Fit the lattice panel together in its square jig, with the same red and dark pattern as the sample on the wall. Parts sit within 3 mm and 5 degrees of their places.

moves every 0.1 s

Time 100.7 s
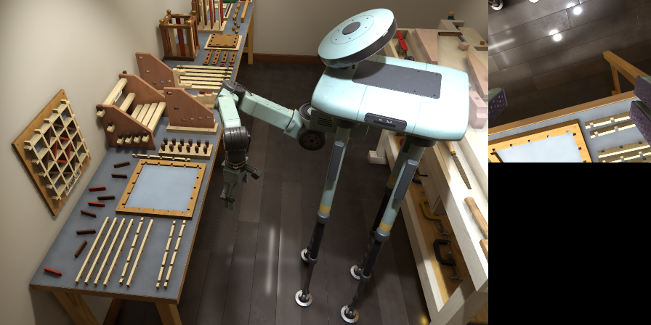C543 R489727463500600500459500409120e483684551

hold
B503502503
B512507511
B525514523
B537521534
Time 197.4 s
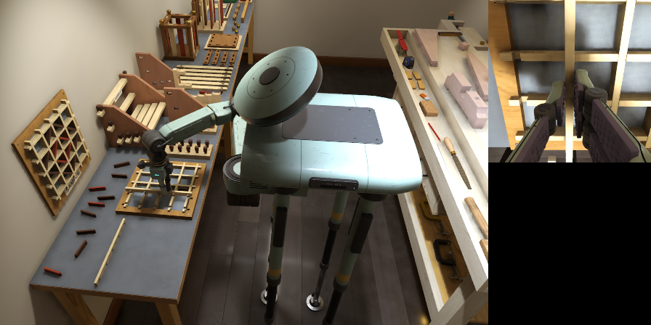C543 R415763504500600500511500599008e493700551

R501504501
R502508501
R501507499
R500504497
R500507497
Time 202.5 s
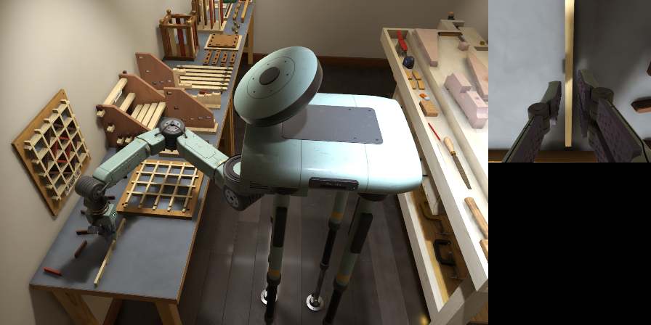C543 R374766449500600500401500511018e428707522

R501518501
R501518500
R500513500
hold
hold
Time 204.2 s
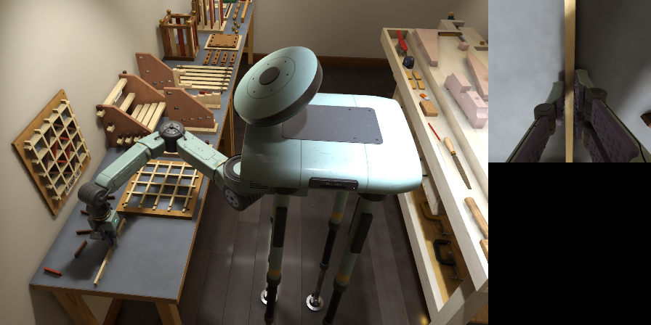C543 R375773449500600500401500512009e428710522

R500492500
R500478500
R506470506500506500500
R516472517500518500500e517486515
R524482525500527500500e526490524
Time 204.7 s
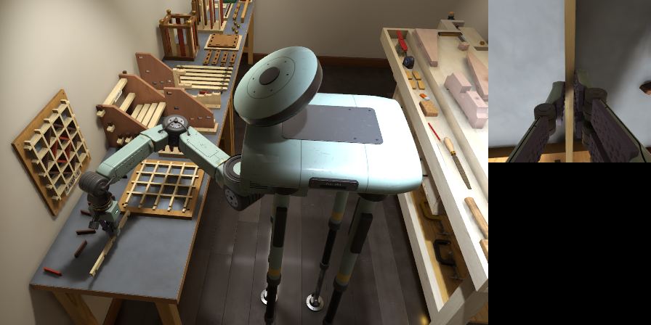C543 R377763451500600500402500522008e431705524

R526491528500531500500
R526498528500531499500
R527500528500532499500
R528500529500532499500
R527500528500532500500
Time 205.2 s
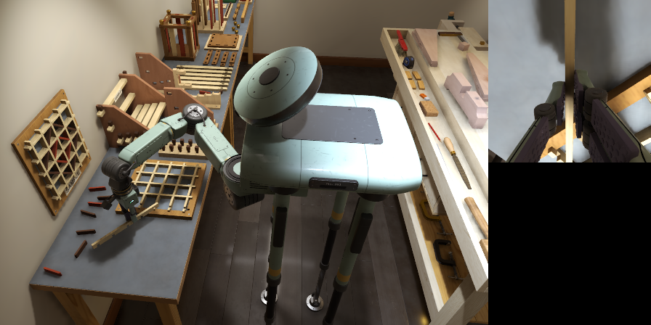C543 R393761467500600500433500575008e448701537

R527500528500531500500
R527501528500531499500
R527500528500532499500
R527500528500532499500
R526501526500530500500
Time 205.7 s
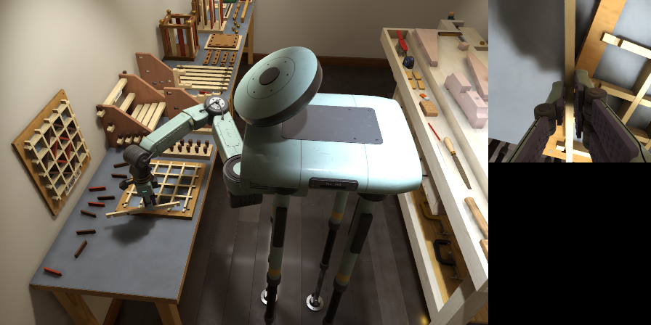C543 R407761482500600500484500599008e468698546

R523502524500527500500
R517504519500521499500e528500507
R512506513500514499500e517503504
R506507506500507499500
hold
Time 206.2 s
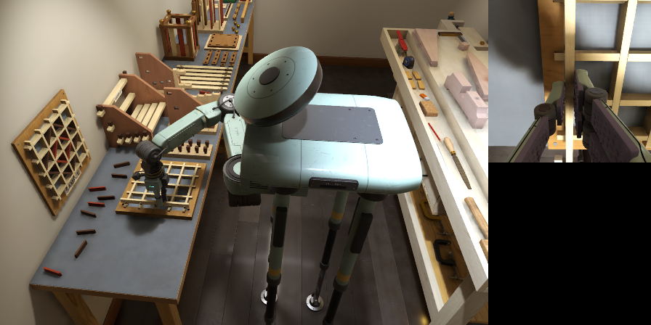C543 R414763489501600500511500599008e481698549

hold
hold
R500504501
R500508502
R500507500
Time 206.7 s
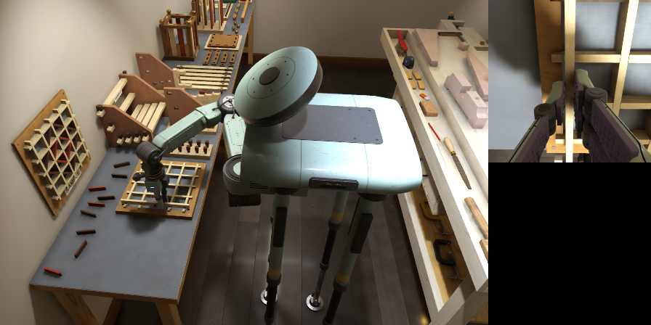C543 R413765489501600499511500599009e481698549

R500504498
R500506497
R500508499
R500507501500500501500
R500503503
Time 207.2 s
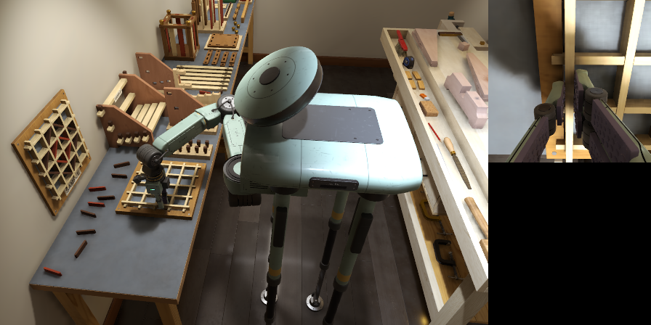C543 R413767489500600500511500599009e480699549

R499503503
R498503503
R497504502
R497504501
R498502500
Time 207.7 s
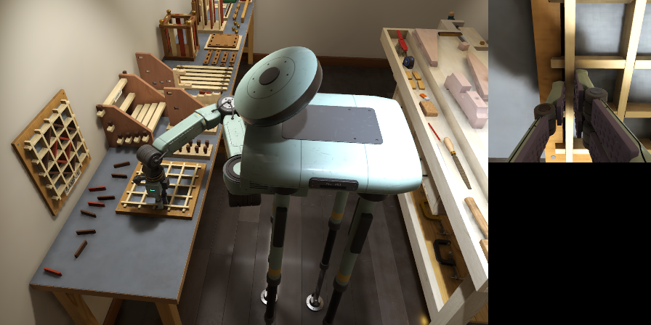C543 R413768489500600499511501599009e480700549

R498501498
R499502498
R499504499
R499505500
R499505500
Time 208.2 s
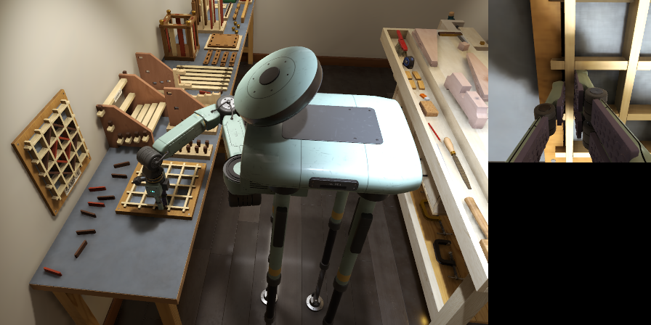C543 R413770489500600500511500599009e480700549

hold
R499502499
hold
hold
R500500500
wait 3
R500500500500500500510
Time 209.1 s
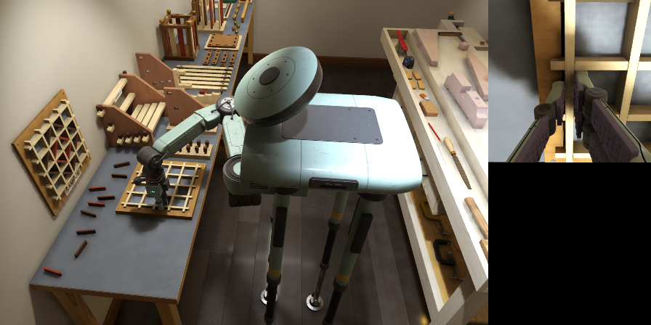C543 R413770489500600500511500599008e480700549

R500500500500500500508
hold
hold
R498496500
R494485501
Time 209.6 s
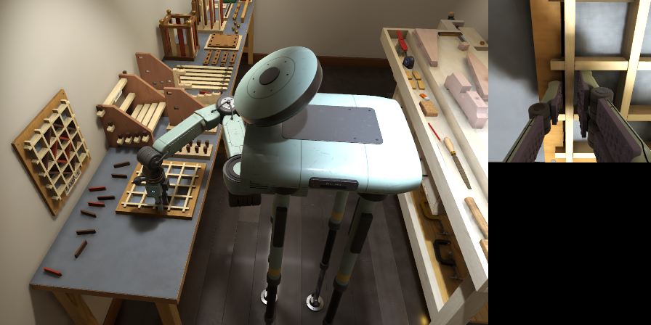C543 R413769489500600500511500599017e480700549

R484479503501499500500
R464482508503497500500
R442490512504495502500
R420495516505494507500
R497505500500499499500 B500500500
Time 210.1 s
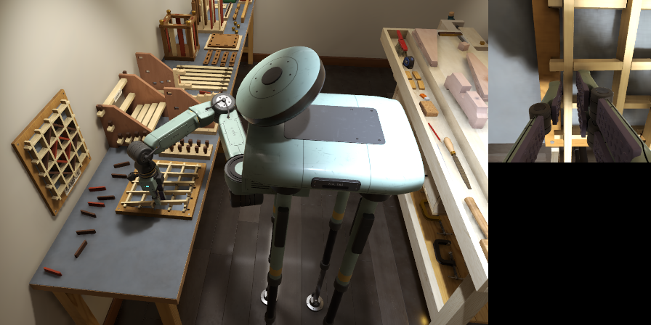C543 R411763490509600501510498600016e474697547

hold
hold
hold
hold
R496500501
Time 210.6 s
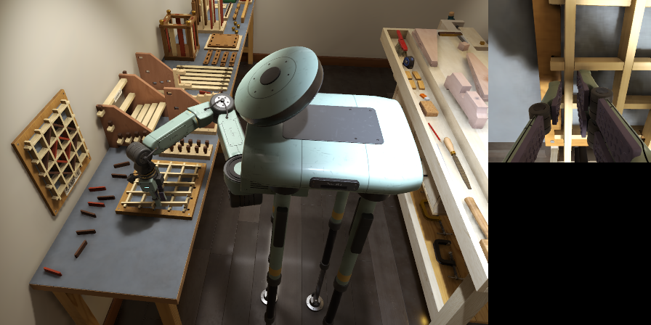C543 R411764489511599501509498600016e474697547

R497500501
R498500501
R499500501
R500500501
R500500501500500501483
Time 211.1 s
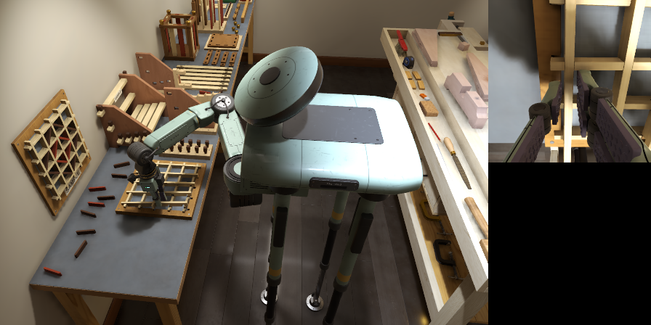C543 R412764489510600501509498600016e475697547

hold
hold
R499500500
hold
hold
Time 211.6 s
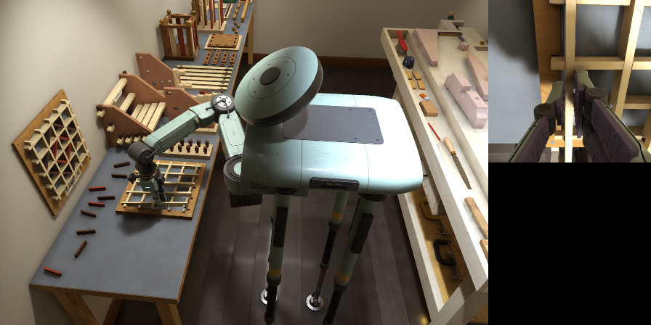C543 R412764489509600501509498600009e475697547

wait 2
R499501501
R500502501500500502500
R500504500500500503500
R500505500500500504500
R500505500500500503500
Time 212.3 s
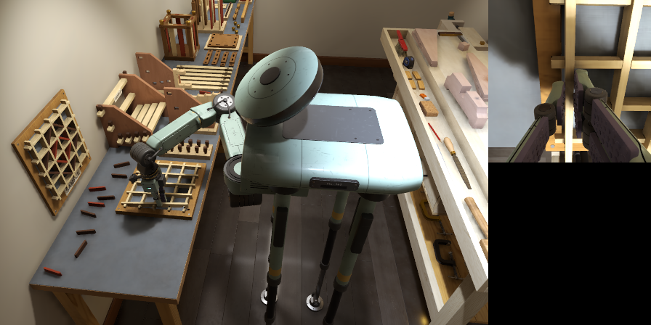C543 R412765489506600501510498600008e477697548

R500505500500500503500
R499505500500500503500
R499505500500500503500
R499505500499500503500
R499506500499501503500
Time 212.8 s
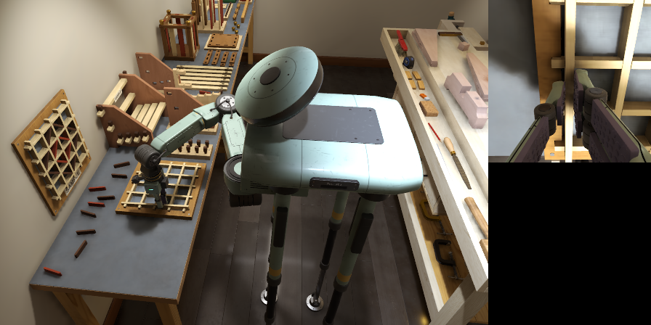C543 R412767489501600501510499599008e479698549

R499506500499501503500
R499506500500500503500
R499505500500500502500
R499504500
R500500500500500500500
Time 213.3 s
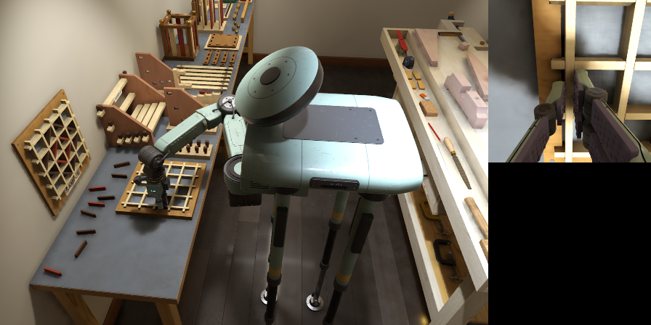C543 R413769489497600501510499599008e481699549

R499501500
hold
hold
hold
hold
R500500500
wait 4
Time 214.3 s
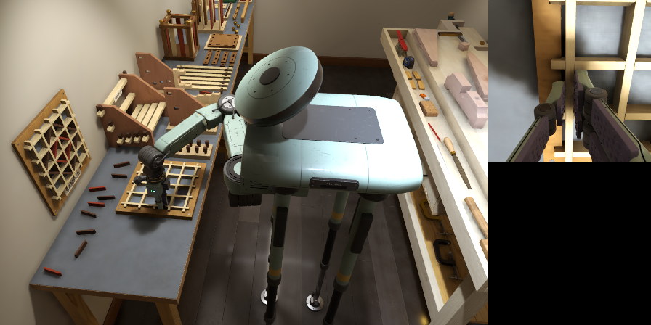C543 R413769489497600501510499599008e481699549

R500500500500500500510
R500500500500500500508
hold
hold
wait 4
R501498500499500499500
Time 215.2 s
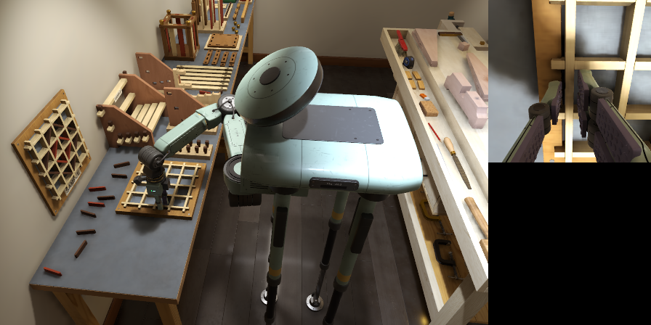C543 R413769489497600501510499599017e481699549

R501492500
R500487500
R500484500
R493487502501500500500
R477493506502499500500
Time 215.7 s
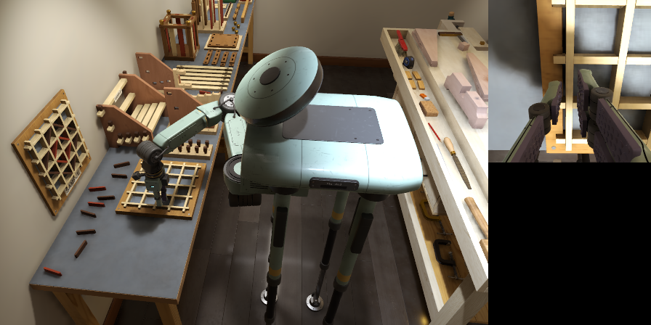C543 R412763489498600501510499599017e481697548

R459499509503497500500
R444501511504495499500
R438500513504495499500
R434500514505495500500
R435501514505495500500
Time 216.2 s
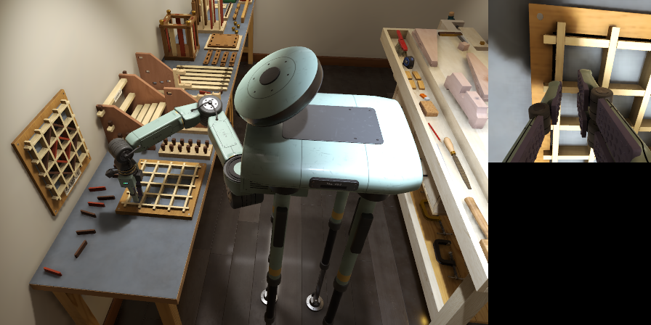C543 R385762495499600507503493600017e460696542

R434500514505494500500
R436501514505494500500
R442503513505495500500
R454506511504496500500
R470510508
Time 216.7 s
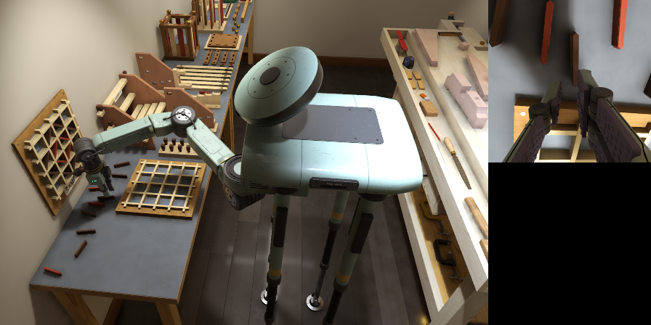C543 R355763502501599514494486599017e438700529

R485511505
R495507503
R499502501501499501500
hold
R500500500
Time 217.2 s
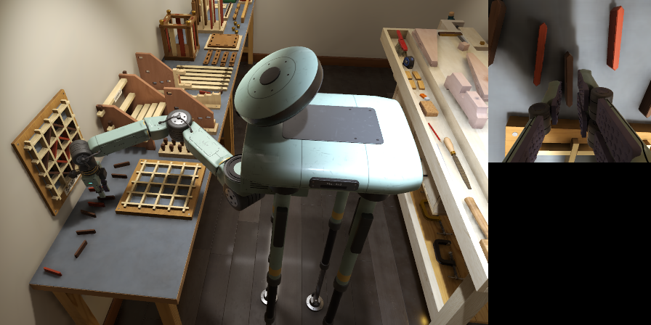C543 R351766503500599515493485599017e435701527

R500504501498500500500
R500511503495500500500
R501516504493500500500
R501516503495499501500
R500511501
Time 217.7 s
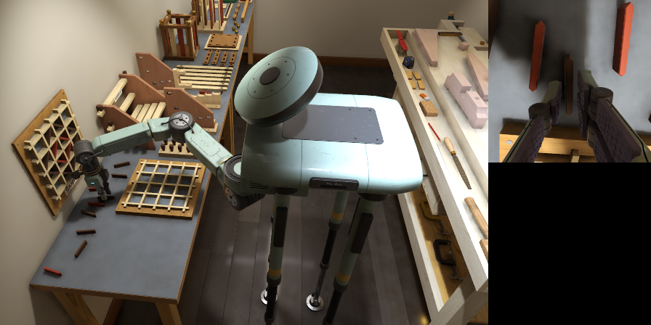C543 R351772505499600508492492599017e437706530

hold
hold
hold
R500500500500500500483
hold
hold
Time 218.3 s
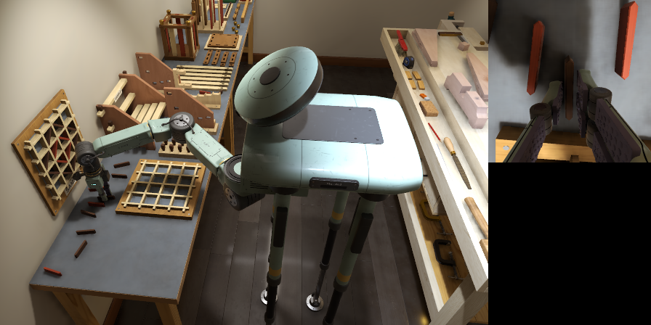C543 R351773505499600508492492599015e437706530

hold
hold
hold
R500498500
R501485499
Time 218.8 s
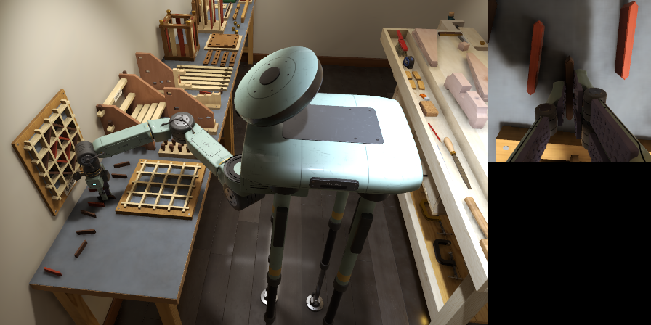C543 R351773505499600508492492599007e437706530

R504471498
R523468499499495499500
R545476501499490499500e536487524
R560488504499487499500
R565496505499486499500
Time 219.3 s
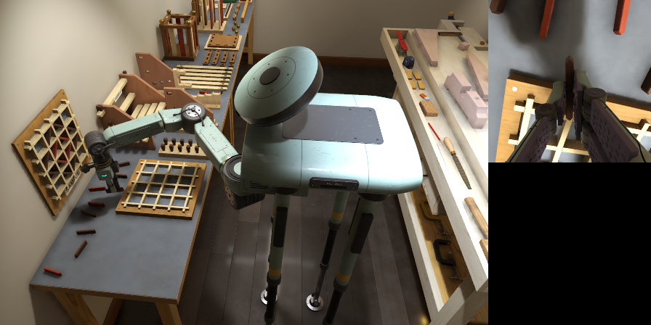C543 R363761504498600507483492598007e450699538

R566500505499486499500
R565501505499486499500
R567501505499486498500
R566501505499486498500
R566501505499486498500
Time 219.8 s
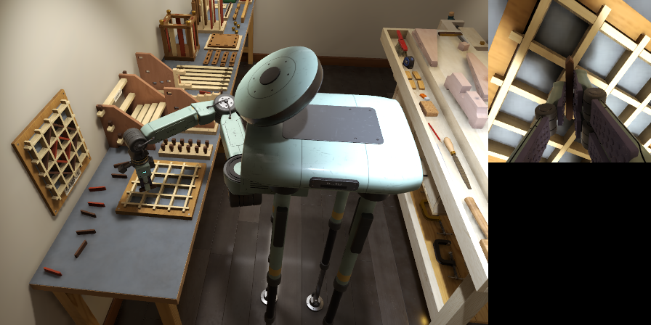C543 R400761507496600506457493590007e481698549

R565501505499486499500
R562501504499487499500e564511504
R555502504499488499500e557512499
R539506503500491499500e541511498
R523508502500495499500
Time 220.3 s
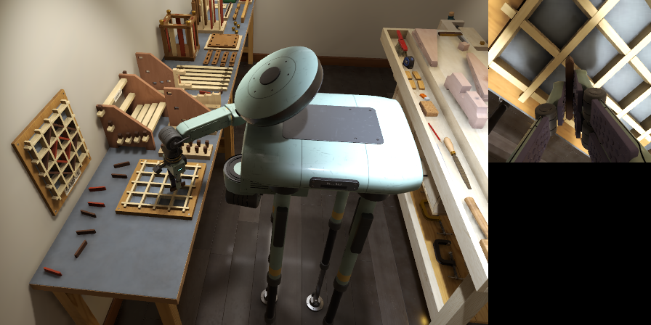C543 R428762509495600504439494579007e510703550

R510507501
hold
hold
hold
R500501500499500499500
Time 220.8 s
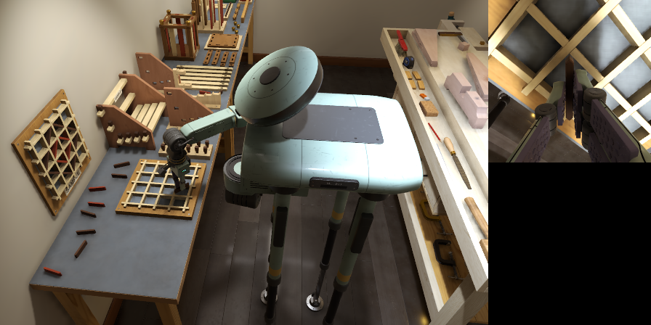C543 R431763509496600504438494578007e513704550

R500503500498500498500
R500505500497500498500
R500506501497500498500
R500506501498500498500
R500506500499500499500
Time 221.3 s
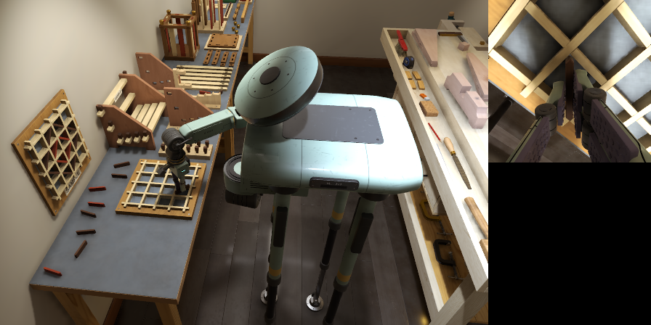C543 R431766509500600500438500578007e512706550

R500506500
R500506500
R500504500
hold
hold
R500500500500500500510
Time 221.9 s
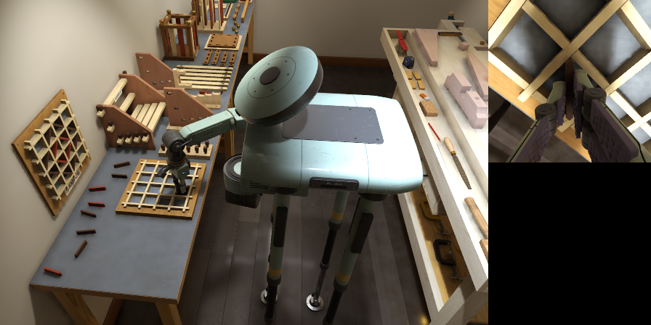C543 R431768509500600500438500578007e512707551

hold
hold
hold
hold
R494494503500502500500
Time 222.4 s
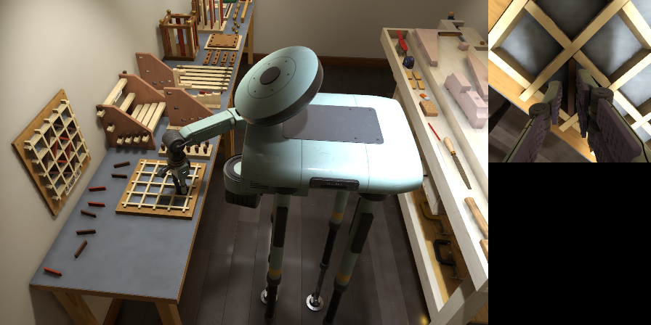C543 R431768509500600500438500578016e512707550

R487484506500504500500
R472483511500508500500
R456490516500513500500
R446498519500516500500
R442500521500517500500
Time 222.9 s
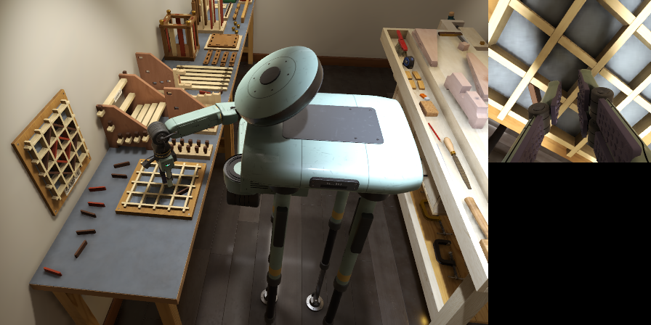C543 R417762515500600499450501586017e498703551

R442500521501518500500
R443500521501518501500
R442500522501518501500
R441500522501517501500
R441501522501517501500
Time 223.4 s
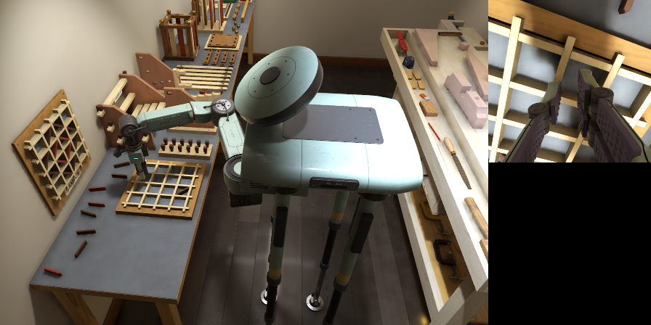C543 R384762527501600499481501598017e472702548

R443501521501517501500
R446501520501517501500
R452502517501515501500
R464505513501511501500
R479509509501506501500
